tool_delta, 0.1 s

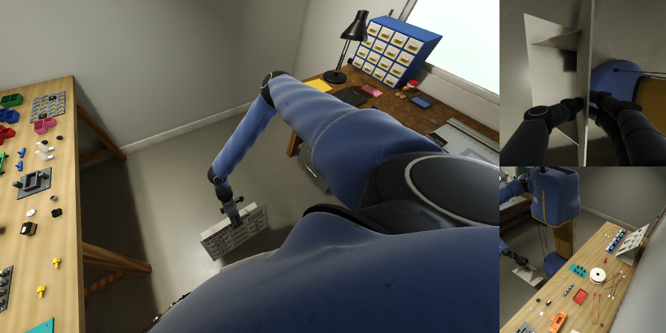R -80 1034 343, 17 95 -27, 48 -32 -82, 0, tips 0 -8 175, 15 11 177, -15 12 178. Base. Camera 1560, 0 82 57, 100 0 0

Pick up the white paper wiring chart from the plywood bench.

R506478573502499500500t500519490i500478489m500480490 B500500500
